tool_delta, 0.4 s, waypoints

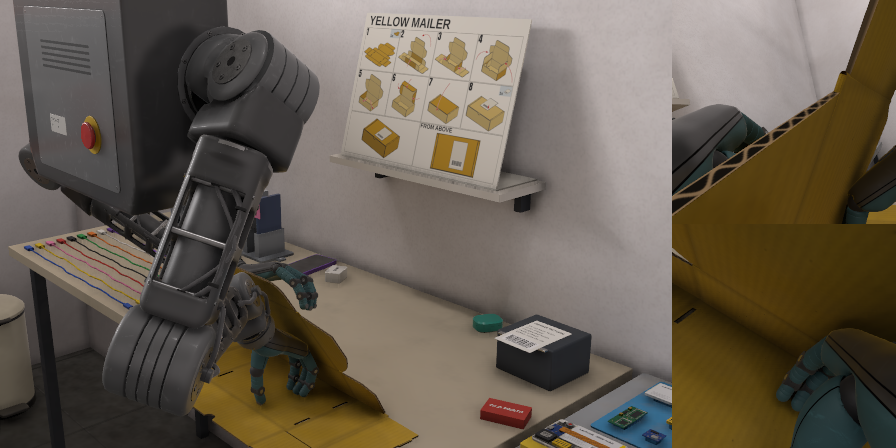R -105 661 1258, -7 100 7, 76 1 65, 50, tips 15 14 124, 21 79 125, 4 79 125, -12 80 122. L -86 564 1346, 51 62 -59, -72 68 9, 44, tips 15 -20 124, 21 -80 125, 4 -79 125, -12 -80 122. Base. Camera 1440, 0 29 96, 100 1 0

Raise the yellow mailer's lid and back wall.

R498499506502500500504t500500500i500500500m500507503r500501500 L492504500499501499494t501497501i500509500m500508500r500509500 B500500500
